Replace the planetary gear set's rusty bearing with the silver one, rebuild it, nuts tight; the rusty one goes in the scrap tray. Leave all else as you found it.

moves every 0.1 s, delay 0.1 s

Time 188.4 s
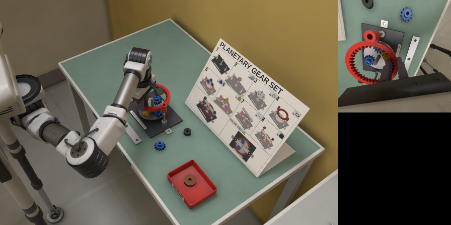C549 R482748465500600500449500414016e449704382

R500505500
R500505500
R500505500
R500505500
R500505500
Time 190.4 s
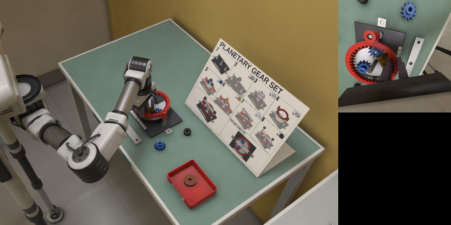C549 R481756464500600500449500414016e449708381

hold
hold
R500500500
R500498500
R501496501
R502497501
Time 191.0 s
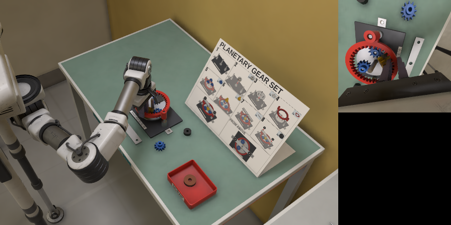C549 R481756464500600500449500414016e449708381

R503499501
R501500500
R498500500
R496501500
R498500501
R500500503
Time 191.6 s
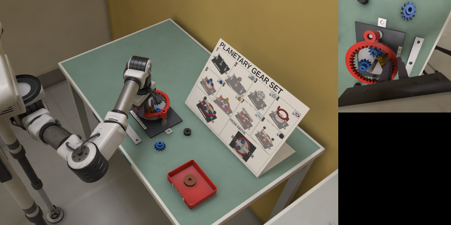C549 R481756464500600500449500414016e449708381

R501500502
R500501499
R500501497
hold
R500501500
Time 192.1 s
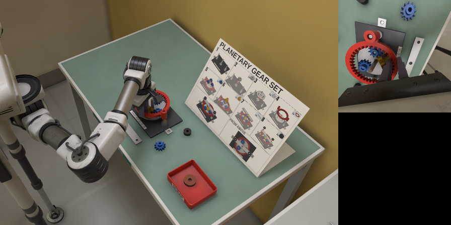C549 R481756464500600500449500414016e449708381

R500501501
hold
hold
hold
R500503501
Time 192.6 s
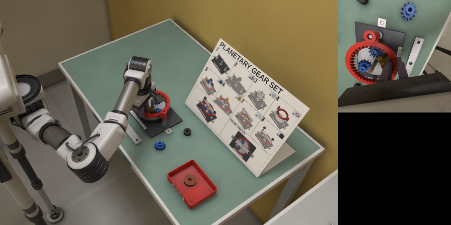C549 R481756464500600500449500414016e449708381

R500505501
R500506500
R500507500
R500509500
R501500500500500500500
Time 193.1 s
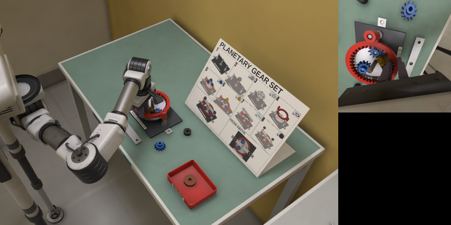C549 R481757464501600501449501414016e449709380

hold
hold
hold
hold
hold
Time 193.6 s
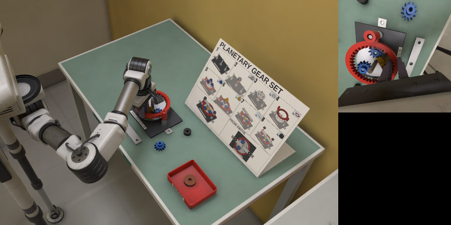C549 R482757464501600500449501414016e449708381

R500500500
R500498500500499501500
R499495500
R501495501500500500500
R502497501
hold
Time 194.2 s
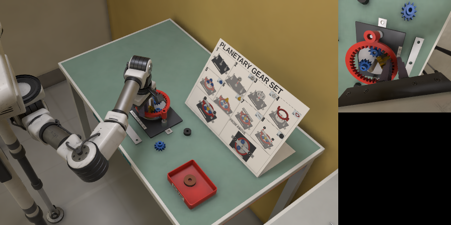C549 R482755464499600500449500414016e450708381

R500500500
R497500499
R497500500
R499500502
R500500503
